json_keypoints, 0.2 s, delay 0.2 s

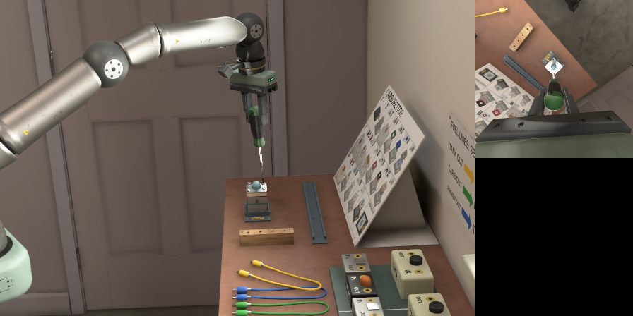R 748 -44 251, 6 0 -100, -27 96 -2, 32. Base. Camera -308 -1557 845, 51 78 -35, 82 -56 -5
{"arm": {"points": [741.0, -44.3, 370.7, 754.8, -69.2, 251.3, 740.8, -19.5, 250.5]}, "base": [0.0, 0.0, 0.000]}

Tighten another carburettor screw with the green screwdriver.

{"arm": {"points": [741.9, -42.6, 365.6, 734.7, -60.3, 244.9, 763.0, -24.0, 246.7]}, "base": [0.1, 0.0, 0.000]}
